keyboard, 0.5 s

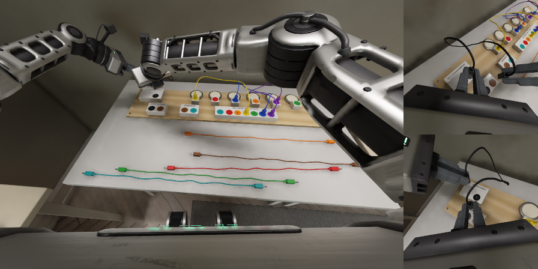R -197 308 460, -41 71 58, 81 0 58, 12. L -251 310 526, 60 71 37, 52 0 -86, 12. Base. Head -1 55. Camera 466, 0 82 57, 100 0 0

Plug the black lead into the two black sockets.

R> a18 f73 s18 x12 L> d17 f72 s1 x12
